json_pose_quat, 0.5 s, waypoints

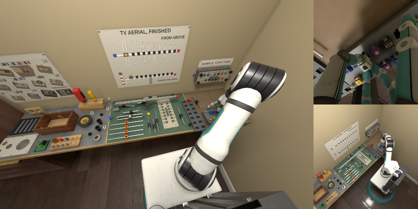R 411 -446 76, 0 0 -100, -100 7 0, 19, tips 0 -19 145, 100 -33 140, 8 15 145, -8 15 144, -90 -29 145. Base. Camera 17 167 758, 63 -14 -77, -23 -97 0
{"arm": {"position": [0.411, -0.446, 0.076], "rotation": [0.000, -0.681, 0.732, -0.001], "gripper": 0.019, "thumb": [0.000, -0.019, 0.145], "index": [0.100, -0.033, 0.140], "middle": [0.008, 0.015, 0.145], "ring": [-0.008, 0.015, 0.144], "little": [-0.090, -0.029, 0.145]}, "base": [0.000, 0.000, 0.000]}

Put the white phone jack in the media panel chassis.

{"arm": {"position": [0.411, -0.446, 0.051], "rotation": [0.007, -0.676, 0.736, -0.003], "thumb": [0.000, 0.018, 0.113], "index": [0.100, -0.032, 0.140], "middle": [0.002, -0.018, 0.123], "ring": [-0.003, -0.017, 0.124], "little": [-0.089, -0.029, 0.145]}}
